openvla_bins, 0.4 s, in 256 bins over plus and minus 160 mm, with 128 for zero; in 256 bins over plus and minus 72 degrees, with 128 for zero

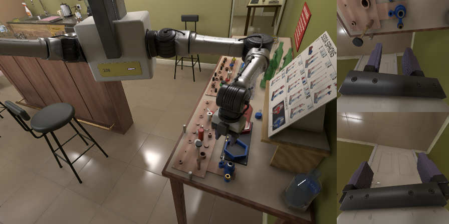R -529 27 465, 10 76 65, 99 -3 -12, 94. L 205 90 645, 10 76 64, 76 36 -54, 43. Base. Camera 751, -10 -76 -65

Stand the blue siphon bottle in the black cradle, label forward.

128 128 128 128 128 128 255 162 139 111 131 137 131 155 128 128 128
